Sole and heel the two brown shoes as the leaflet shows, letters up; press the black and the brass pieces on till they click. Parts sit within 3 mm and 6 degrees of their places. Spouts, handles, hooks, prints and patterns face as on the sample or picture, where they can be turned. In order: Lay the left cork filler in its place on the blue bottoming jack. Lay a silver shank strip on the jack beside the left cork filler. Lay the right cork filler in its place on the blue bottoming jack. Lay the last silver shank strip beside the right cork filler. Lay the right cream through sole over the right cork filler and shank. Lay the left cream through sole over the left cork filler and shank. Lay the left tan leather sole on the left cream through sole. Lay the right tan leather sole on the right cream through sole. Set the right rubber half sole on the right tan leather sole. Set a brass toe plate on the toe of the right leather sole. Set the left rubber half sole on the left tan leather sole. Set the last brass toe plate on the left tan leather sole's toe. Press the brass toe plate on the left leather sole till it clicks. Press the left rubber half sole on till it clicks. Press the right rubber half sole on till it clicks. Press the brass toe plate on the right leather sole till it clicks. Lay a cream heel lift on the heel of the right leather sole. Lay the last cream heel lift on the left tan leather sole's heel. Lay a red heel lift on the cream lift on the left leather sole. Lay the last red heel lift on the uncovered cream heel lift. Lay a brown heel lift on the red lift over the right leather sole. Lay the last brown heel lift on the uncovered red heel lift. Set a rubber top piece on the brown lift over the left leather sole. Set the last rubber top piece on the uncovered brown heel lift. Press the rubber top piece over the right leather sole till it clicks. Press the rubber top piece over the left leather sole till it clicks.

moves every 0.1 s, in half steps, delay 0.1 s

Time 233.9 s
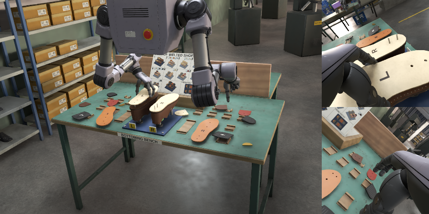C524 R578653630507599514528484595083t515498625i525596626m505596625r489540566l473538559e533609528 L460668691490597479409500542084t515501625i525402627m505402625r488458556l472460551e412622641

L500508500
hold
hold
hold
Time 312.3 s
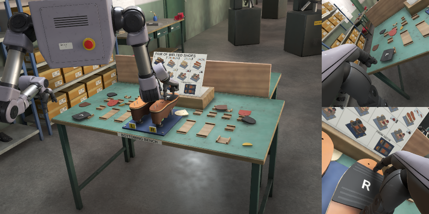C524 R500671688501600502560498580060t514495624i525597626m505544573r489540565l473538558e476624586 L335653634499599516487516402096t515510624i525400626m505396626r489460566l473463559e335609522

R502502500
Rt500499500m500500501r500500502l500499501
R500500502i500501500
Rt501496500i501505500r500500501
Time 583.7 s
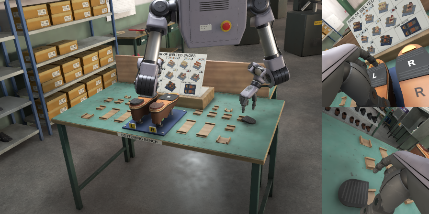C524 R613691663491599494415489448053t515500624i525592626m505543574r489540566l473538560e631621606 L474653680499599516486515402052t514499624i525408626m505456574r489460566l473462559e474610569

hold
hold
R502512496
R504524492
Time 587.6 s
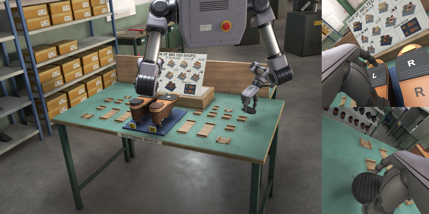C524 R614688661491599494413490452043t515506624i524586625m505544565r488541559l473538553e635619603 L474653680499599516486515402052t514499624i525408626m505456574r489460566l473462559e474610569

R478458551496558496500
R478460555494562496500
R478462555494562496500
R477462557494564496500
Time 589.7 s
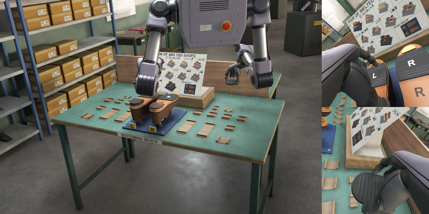C524 R598659700486599490450502586043t515506624i524586625m505544565r488541559l473538553e613624606 L474653680499599516486515402052t514499624i525408626m505456574r489460566l473462559e474610569

hold
hold
B499502501
B497508503
B494517506
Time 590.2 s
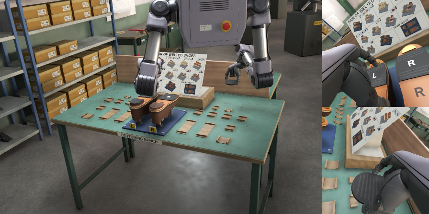C524 R598659700486599490450502586043t515506624i524586625m505544565r488541559l473538553e613624606 L474653680499599516486515402052t514499624i525408626m505456574r489460566l473462559e474610569

B491526510
B487535514
B485542516
B482549519
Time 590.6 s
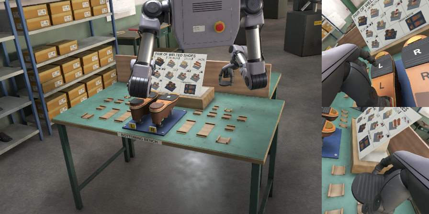C524 R585659697487599490447502585043t515506624i524586625m505544565r488541559l473538553e603624603 L462653674499599516489515402052t514499624i525408626m505456574r489460566l473462559e465610562

B480554520
B478558522
B476562524
B475565525
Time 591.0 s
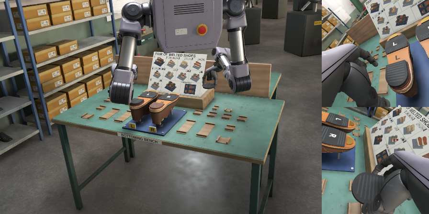C524 R553659688487599489441502581043t515506624i524586625m505544565r488541559l473538553e574624594 L432653656498599515496515401052t514499624i525408626m505456574r489460566l473462559e440610542

B475565525
B476563525
B477562524
B477561523
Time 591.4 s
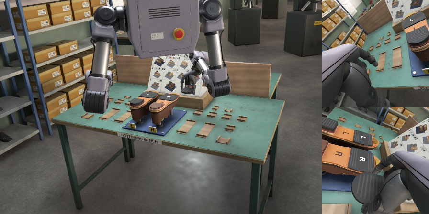C524 R523659677488599488436502577043t515506624i524586625m505544565r488541559l473538553e554624587 L405653637497599515503515401052t514499624i525408626m505456574r489460566l473462559e423609527

B479555521
B481551520
B484544517
B487536514
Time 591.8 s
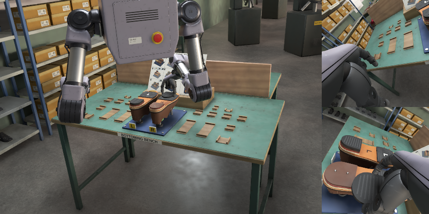C524 R495659664489599487431502572043t515506624i524586625m505544565r488541559l473538553e531624576 L379653617496599515509515402052t514499624i525408626m505456574r489460566l473462559e404609508

B489530512
B492521508
B496511504
hold
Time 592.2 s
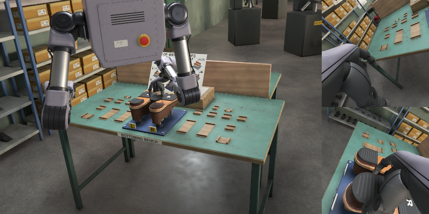C524 R479659656489599487429502570043t515506624i524586625m505544565r488541559l473538553e519624570 L365653605495599515513515402052t514499624i525408626m505456574r489460566l473462559e395609497

hold
hold
hold
hold
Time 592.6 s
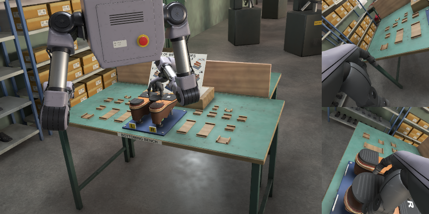C524 R479659656489599487428502570043t515506624i524586625m505544565r488541559l473538553e519624570 L365653605495599515513515402052t514499624i525408626m505456574r489460566l473462559e394610497

hold
R502510500
R504522498
R504528498
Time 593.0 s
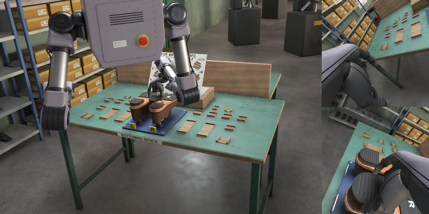C524 R479660656489599487428501570043t515506624i524586625m505544565r488541559l473538553e519624569 L365653605495599515513515402052t514499624i525408626m505456574r489460566l473462559e394610497

R502528500
R500516500
R500506500
hold
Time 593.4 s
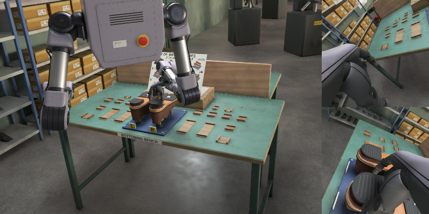C524 R479665656489599487428502570043t515506624i524586625m505544565r488541559l473538553e520624569 L365653605495599515513515402052t514499624i525408626m505456574r489460566l473462559e394610497

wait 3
R500506500
R500512502498498500500
R500514502
R502510502
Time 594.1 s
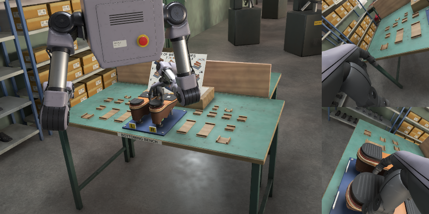C524 R479666656489598486428502569043t515506624i524586625m505544565r488541559l473538553e520624569 L365653604495599515513515402052t514499624i525408626m505456574r489460566l473462559e394610497

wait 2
R500500502
hold
R500500502
R498500502
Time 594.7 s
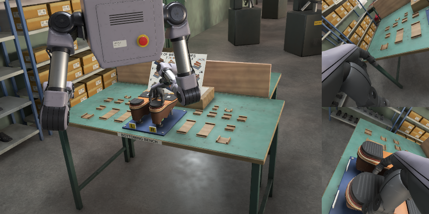C524 R480668657490598486428502569043t515506624i524586625m505544565r488541559l473538553e520624569 L365653605495599515513515402052t514499624i525408626m505456574r489460566l473462559e394610497

hold
R498500498
hold
hold
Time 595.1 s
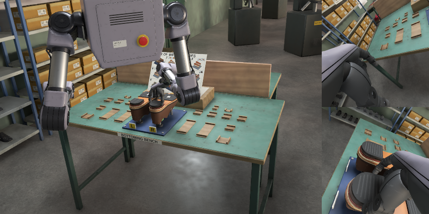C524 R479668657489598486428502569043t515506624i524586625m505544565r488541559l473538553e519624569 L365653605495599515513515402052t514499624i525408626m505456574r489460566l473462559e394610497

R500500498
R502500498
hold
R502500502
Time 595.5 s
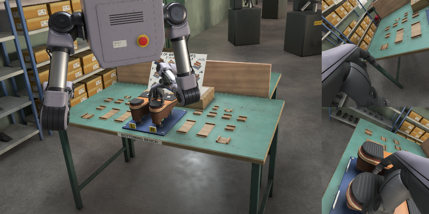C524 R479668656490598486428502569043t515506624i524586625m505544565r488541559l473538553e519624569 L365653605495599515513515402052t514499624i525408626m505456574r489460566l473462559e394610497

hold
hold
R498502500
hold
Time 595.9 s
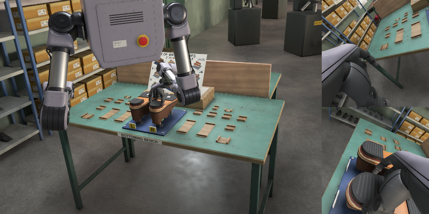C524 R480668656490598486428502569043t515506624i524586625m505544565r488541559l473538553e520624569 L365653605495599515513515402052t514499624i525408626m505456574r489460566l473462559e394610497

R500500500
hold
hold
hold
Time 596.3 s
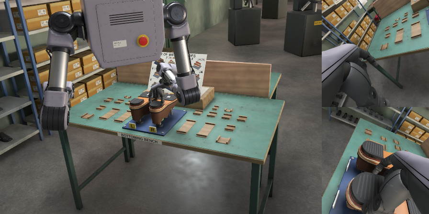C524 R480668656490598486428502569043t515506624i524586625m505544565r488541559l473538553e520624569 L365653605495599515513515402052t514499624i525408626m505456574r489460566l473462559e394610497

Rt501504500i500496500
Rt499500500i500499500
Rt500499500i500501500
Rt500499500i500501500
Ri500501500
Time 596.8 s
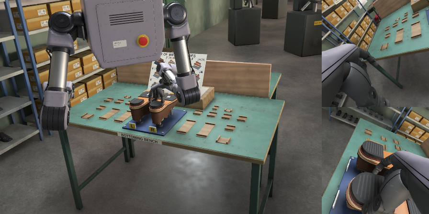C524 R480668656490598486428502569045t515505624i524587625m505544565r488541559l473538553e520624569 L365653605495599515513515402052t514499624i525408626m505456574r489460566l473462559e394610497

Rt500499500i500501500
Rt500495500i500505500
Rm500500504r500499503l500499503
Rm500500506r500499505l500499504
Rm500500506r500499506l500499505
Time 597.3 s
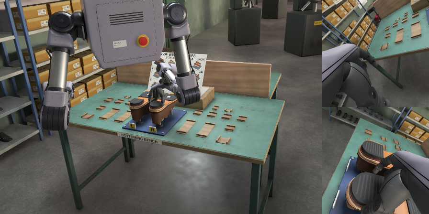C524 R480668656490598486428502569051t515501624i525592626m505543566r488541559l473538554e520624569 L365653605495599515513515402052t514499624i525408626m505456574r489460566l473462559e394610497

R500494500m500500505
R500484502l500500502
R504470506m500500502r500500501
R509458512r500500501
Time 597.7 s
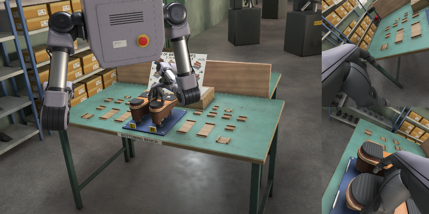C524 R480667657490598486428502569053t515500624i525592626m505543573r489540565l473537559e520624569 L365653605495599515513515402052t514499624i525408626m505456574r489460566l473462559e394610497

R513456515
R513460515
R510474510
R504490504
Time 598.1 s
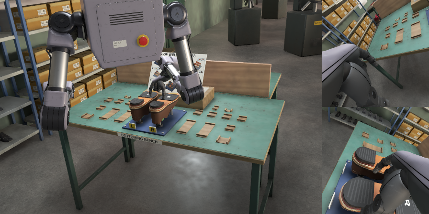C524 R482658659490599486428502569053t515500624i525592626m505543574r489540566l473537559e525624574 L365653605495599515513515402052t514499624i525408626m505456574r489460566l473462559e394610497

R502498500
hold
R500500500
Rt505503501i500503500m500500501
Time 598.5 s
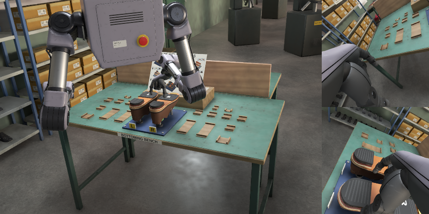C524 R483656660490598486428502569053t515500624i525592625m505543574r489540566l473537559e527623575 L365653605495599515513515402052t514499624i525408626m505456574r489460566l473462559e394610497

Rt532521500i501512498m500499515r500499507l500500502
Rt554548487i504533487m500529545r500508533l500500515
Rt551571468i505543476m500581545r497550553l496525541
Rt517580454i504532479m500602515r492594532l486568535
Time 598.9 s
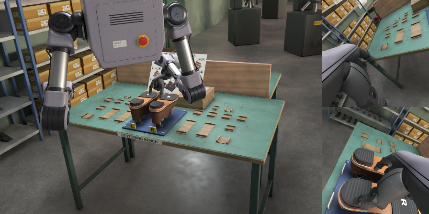C524 R483656660490598486428502569042t546518624i526606623m505544593r489539577l473537563e526623575 L365653605495599515513515402052t514499624i525408626m505456574r489460566l473462559e394610497

Rt487562461i502516486m500579487r491596498l484578513
Ri501507493r494560477l487560486
Rt492508496i500500501m500508494
Rt496494506i497478518m500480512r500499501l499507495
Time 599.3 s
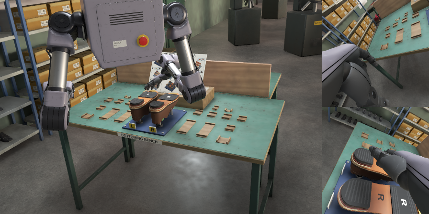C524 R483656660489598486428502569027t561600576i530639601m505647609r480640603l458612594e526623575 L365653605495599515513515402052t514499624i525408626m505456574r489460566l473462559e394610497

Rt494479512i494445529m500432515r505451521l503485510
Rt482466511i492423522m500403483r508408503l513440512
Rt471456503i494434508m500421457r508407464l516421482
Rt470461495m500463456r504446446l512439460
